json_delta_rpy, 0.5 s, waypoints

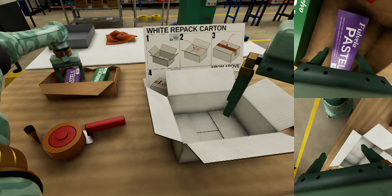R 412 -13 262, 0 0 -100, 0 100 0, 110. L 453 705 28, -2 0 -100, -83 56 2, 87. Base. Head 38 41. Camera 207 52 420, 59 46 -66, 61 -79 0

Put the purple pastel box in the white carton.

{"right": {"position": {"x": 0.1, "y": -0.2, "z": -0.1}}, "left": {"position": {"x": -0.2, "y": -0.3, "z": -3.5}, "rotation": {"roll": 0.3, "pitch": -0.3, "yaw": -0.2}, "grip": 0.74}}
